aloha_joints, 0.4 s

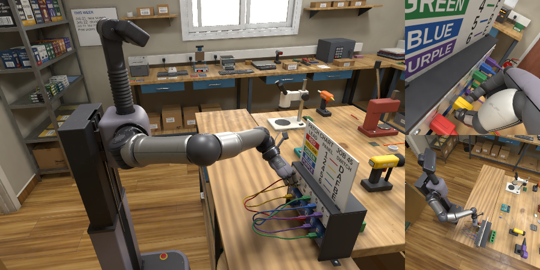R joints 109 36 60 88 60 87 -33, 619 -224 168, 45 -3 -89, 9 -99 8, 3, tips 14 29 104, 13 50 106, 6 38 52, -8 37 46. Torso joints 833. Base. Camera 251 -867 737, 8 88 -47, 99 -11 -4
[1.904, 0.629, 1.048, 1.535, 1.041, 1.518, -0.571, 0.03, 0.014, 0.029, 0.104, 0.013, 0.050, 0.106, 0.006, 0.038, 0.052, -0.008, 0.037, 0.046, 0.833, 0.000, 0.000, 0.000]

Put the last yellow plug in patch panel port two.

[1.911, 0.663, 1.044, 1.594, 1.017, 1.520, -0.501, 0.13, 0.013, 0.023, 0.104, 0.012, 0.056, 0.106, 0.006, 0.038, 0.053, -0.008, 0.036, 0.047, 0.833, 0.000, 0.000, 0.000]
